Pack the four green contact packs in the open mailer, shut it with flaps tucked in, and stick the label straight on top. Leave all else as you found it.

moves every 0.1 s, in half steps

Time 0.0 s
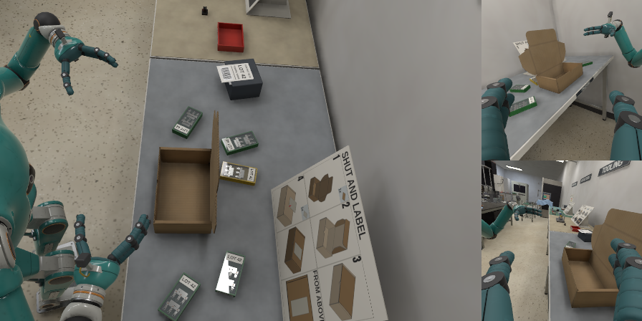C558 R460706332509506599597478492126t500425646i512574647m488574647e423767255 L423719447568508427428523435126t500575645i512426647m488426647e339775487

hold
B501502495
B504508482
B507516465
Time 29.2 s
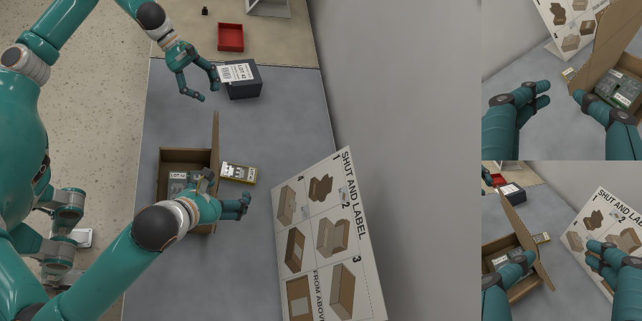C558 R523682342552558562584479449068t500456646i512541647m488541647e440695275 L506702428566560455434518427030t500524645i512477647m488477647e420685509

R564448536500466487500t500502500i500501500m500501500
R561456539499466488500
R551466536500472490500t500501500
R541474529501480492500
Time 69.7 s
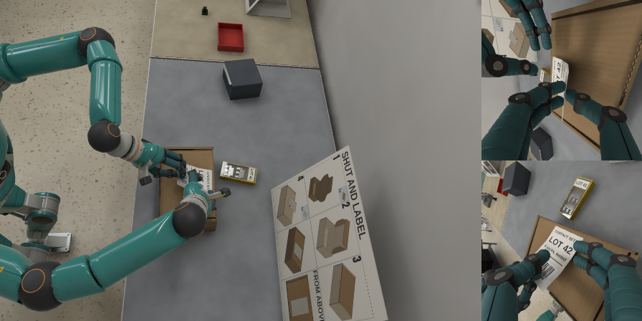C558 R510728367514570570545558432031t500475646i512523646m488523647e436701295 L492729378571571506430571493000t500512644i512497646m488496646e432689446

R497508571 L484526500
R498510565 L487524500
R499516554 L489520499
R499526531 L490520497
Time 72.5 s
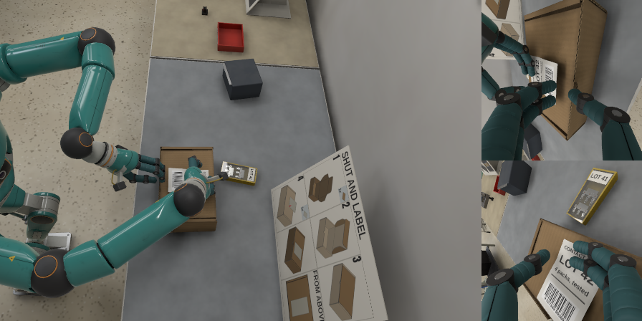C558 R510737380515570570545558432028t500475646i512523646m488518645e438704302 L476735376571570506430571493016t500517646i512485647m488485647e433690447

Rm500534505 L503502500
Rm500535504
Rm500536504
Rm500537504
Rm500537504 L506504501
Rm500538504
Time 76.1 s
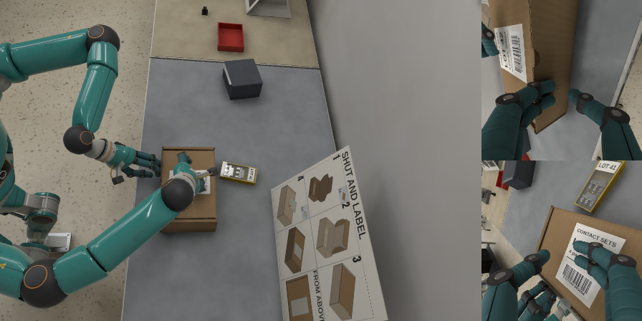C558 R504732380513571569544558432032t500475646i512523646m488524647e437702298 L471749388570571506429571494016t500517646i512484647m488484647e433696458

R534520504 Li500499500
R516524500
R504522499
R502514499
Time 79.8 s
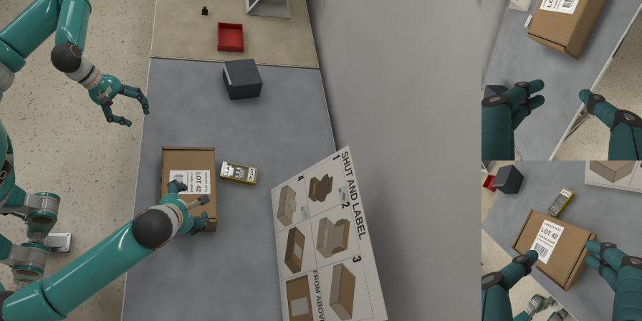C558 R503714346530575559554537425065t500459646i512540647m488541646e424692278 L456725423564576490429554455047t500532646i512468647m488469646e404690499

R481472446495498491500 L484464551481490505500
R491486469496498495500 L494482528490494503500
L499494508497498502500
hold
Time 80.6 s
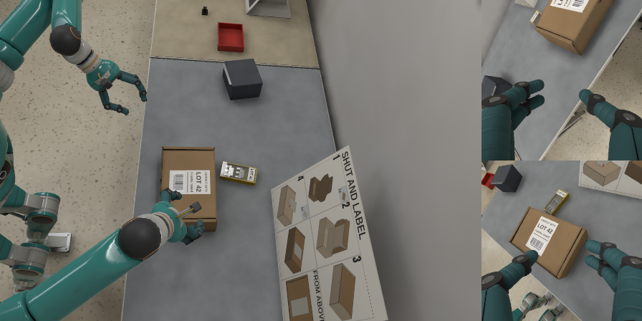C558 R501712340532575557556533424064t500459646i512540647m488540646e420691274 L455721428562577487429549449047t500532646i512468647m488469646e395690505

hold
hold
hold
hold
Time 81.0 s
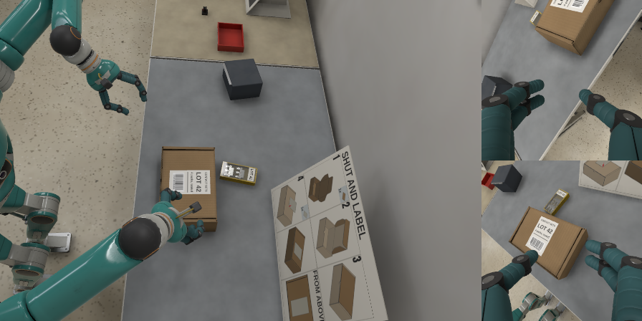C558 R501712340532575557556533424064t500459646i512540647m488540646e420691274 L455721428562577487429549449047t500532646i512468647m488469646e395690505

done
